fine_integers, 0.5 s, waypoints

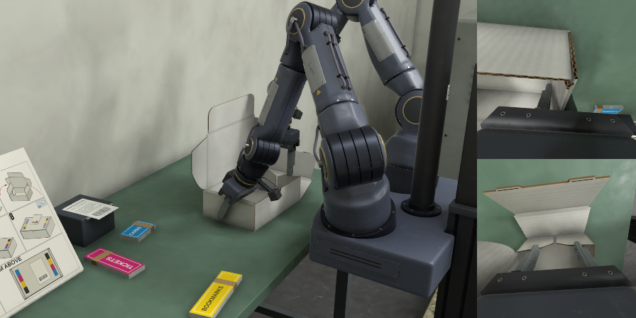R 430 -139 861, 0 0 -100, -100 1 0, 70. L 447 96 809, 49 -1 -87, 0 100 0, 19. Base. Camera -388 1267 1483, 53 -78 -34, -82 -57 1
43035,-13925,86102,22084,-22302,-44,7006,44719,9635,80906,29,26252,-63,1852,0,0,0

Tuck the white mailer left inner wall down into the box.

42960,-13960,85622,22091,-22314,-14,7007,44777,9620,80834,-17,26229,8,891,-10,-2,-2
